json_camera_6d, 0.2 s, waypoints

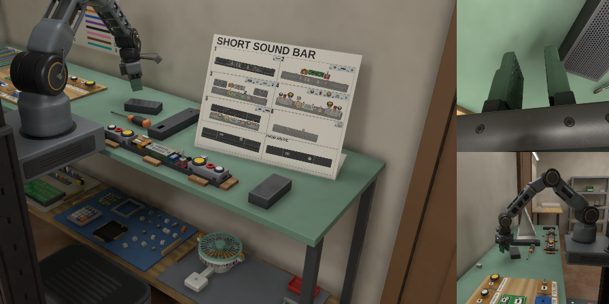R -354 -255 1810, 10 87 48, 30 44 -85, 25. Base. Camera 695, 4 -89 -46
{"arm": {"position": [-0.354, -0.255, 1.810], "rotation": [0.950, -0.227, 0.216, 0.298, 0.439, -0.848], "gripper": 0.025}, "base": [0.000, 0.000, 0.000]}

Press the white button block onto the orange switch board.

{"arm": {"position": [-0.368, -0.277, 1.857], "rotation": [0.891, -0.308, 0.334, 0.443, 0.424, -0.790], "gripper": 0.025}, "base": [0.000, 0.000, 0.000]}
